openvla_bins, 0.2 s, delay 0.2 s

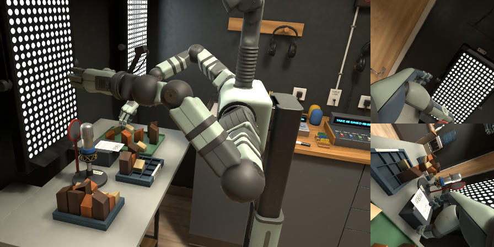R -273 2 1400, -38 86 35, -31 25 -92, 50, tips 12 8 105, 20 71 105, 5 71 106, -8 34 55. L -237 -132 786, -36 -30 88, 93 -5 37, 81, tips 13 10 103, 18 -89 104, 3 -89 105, -11 -90 102. Base. Camera 710, 7 -92 -38

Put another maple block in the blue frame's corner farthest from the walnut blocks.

112 121 162 131 136 130 159 128 128 128 128 128 128 128 128 128 128 128 128 128 128 128 128 128 128 255 128 128 128 128 128 128 128 128 128 128 128 128 128 128 128
